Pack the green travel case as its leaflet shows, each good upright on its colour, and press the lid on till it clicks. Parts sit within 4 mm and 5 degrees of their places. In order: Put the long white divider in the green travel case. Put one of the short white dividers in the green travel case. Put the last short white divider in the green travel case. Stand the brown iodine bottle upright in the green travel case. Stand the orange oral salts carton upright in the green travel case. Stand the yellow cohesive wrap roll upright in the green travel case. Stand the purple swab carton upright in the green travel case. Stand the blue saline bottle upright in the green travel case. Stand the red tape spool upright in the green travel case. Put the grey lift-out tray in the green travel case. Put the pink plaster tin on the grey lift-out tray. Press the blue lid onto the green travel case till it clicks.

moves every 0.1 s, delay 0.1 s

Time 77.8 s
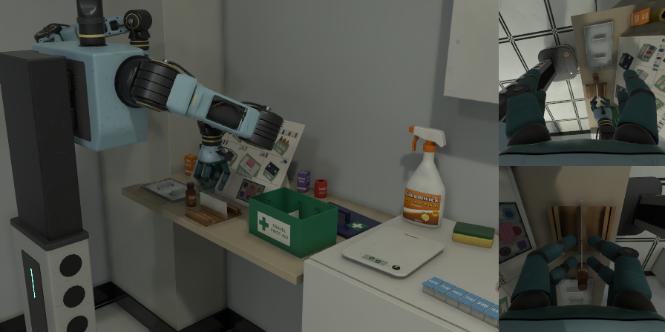C518 R472642645500600500426500433015t519485631i519515631m481515631r481484631e506580577 L415578686500600500584500555112t519566631i519434631m481434631r481566631e343541702

R501527498
R501526498500501500500
R501518498
R500509498
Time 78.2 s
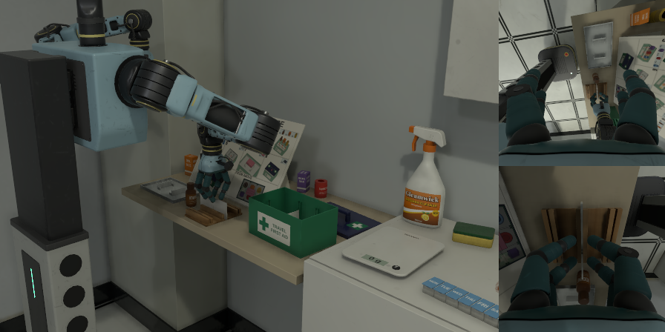C518 R473650645500600499425500434015t519485631i519515631m481515631r481484631e505582577 L415578686500600500584500555112t519566631i519434631m481434631r481566631e343541702

hold
R500500499t500504500i500495500m500496500r500505500
hold
Rt500504500i500495500r500505500
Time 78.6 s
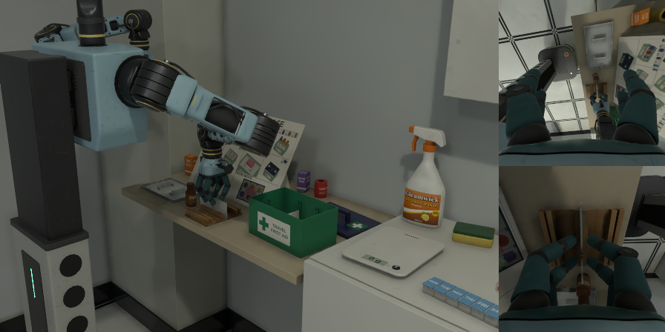C518 R473651645500600500425500434011t519486631i519514631m481514631r481486631e504583577 L415578686500600500584500555112t519566631i519434631m481434631r481566631e343541702

Rt500504500i500495500m500496500r500505500
Rt500504500i500495500m500496500r500505500
Rt500504500i500495500m500496500r500505500
Rt500504500i500495500m500496500r500505500
